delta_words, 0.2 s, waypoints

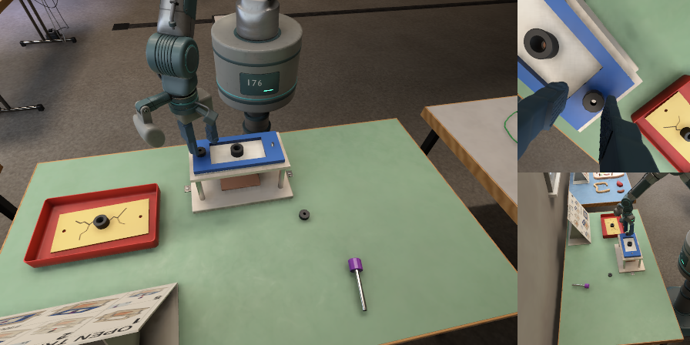R -160 516 507, 0 100 -1, -74 0 -67, 44. Base. Camera 695, 1 77 64, 100 -1 0

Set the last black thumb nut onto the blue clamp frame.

R right 34 up 11 near 10 ccw 21 B500500500
